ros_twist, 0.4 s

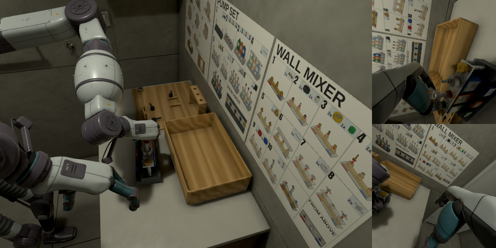R 613 -354 1210, 1 0 -100, 100 0 1, 119, tips 21 -14 152, 30 130 154, 6 130 154. L 698 5 1068, -4 72 -70, -100 -4 2, 14, tips 23 -35 153, 23 -83 155, 9 -56 79. Camera 765 -637 1711, 10 72 -69, 99 -11 2

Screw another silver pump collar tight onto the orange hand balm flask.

right_twist: {linear: {x: 0.000, y: 0.000, z: 0.000}, angular: {x: 0.00, y: 0.00, z: 0.00}}
right_gripper: {position: 0.119}
right_thumb: {thumb_x: 0.000, thumb_y: 0.000, thumb_z: 0.000}
right_index: {index_x: 0.000, index_y: 0.000, index_z: 0.000}
right_middle: {middle_x: 0.000, middle_y: 0.000, middle_z: 0.000}
left_twist: {linear: {x: -0.002, y: 0.011, z: -0.011}, angular: {x: 0.00, y: -0.05, z: 0.02}}
left_gripper: {position: 0.000}
left_thumb: {thumb_x: 0.000, thumb_y: 0.000, thumb_z: 0.000}
left_index: {index_x: 0.000, index_y: 0.000, index_z: 0.000}
left_middle: {middle_x: 0.000, middle_y: 0.000, middle_z: 0.000}
